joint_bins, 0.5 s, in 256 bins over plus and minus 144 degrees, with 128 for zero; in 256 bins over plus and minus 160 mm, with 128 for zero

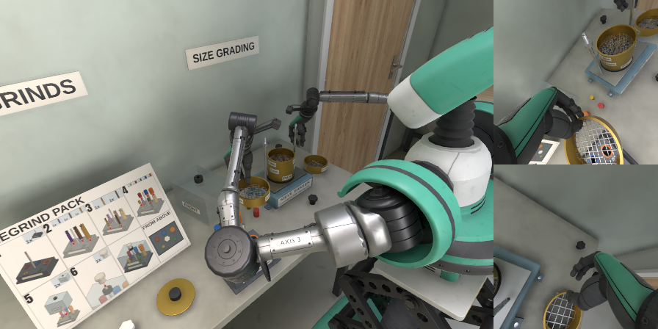R joints 96 39 -88 81 72 -77 54, 606 -175 114, -29 6 -96, 94 -16 -29, 27, tips 15 26 124, 24 67 125, 6 67 125, -10 40 66, -22 39 60. L joints 69 56 -43 113 73 -98 28, 473 223 198, -28 9 -96, -91 29 29, 0, tips 15 -39 124, 24 -52 126, 6 -53 125, -10 -43 56, -22 -42 51. Torso joints 227. Base. Camera -70 622 712, 66 -49 -56, -63 -78 -5

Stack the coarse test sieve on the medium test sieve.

125 135 127 134 124 130 133 69 128 128 128 128 128 128 128 128 128 128 128 128 128 128 128 128 128 128 128 128 128 128 0 128 128 128 128 128 128 128 128 128 128 128 128 128 128 128 128 128 128 128
